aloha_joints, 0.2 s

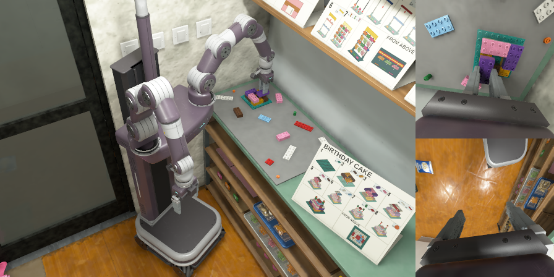R joints 14 11 28 123 0 18 -14, 326 -253 965, 0 0 -100, 0 100 0, 94. L joints 77 38 23 89 0 30 -11, 157 598 913, 0 1 -100, -91 41 0, 24. Torso joints 756. Base. Camera 977 -924 2231, -44 56 -70, 79 61 -2
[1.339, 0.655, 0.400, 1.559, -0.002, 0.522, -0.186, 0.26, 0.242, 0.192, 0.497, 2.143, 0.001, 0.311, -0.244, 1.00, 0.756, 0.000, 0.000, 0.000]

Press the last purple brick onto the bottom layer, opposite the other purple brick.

[1.338, 0.655, 0.400, 1.559, -0.002, 0.520, -0.183, 0.15, 0.242, 0.192, 0.497, 2.143, 0.001, 0.310, -0.243, 1.00, 0.757, 0.000, 0.000, 0.000]
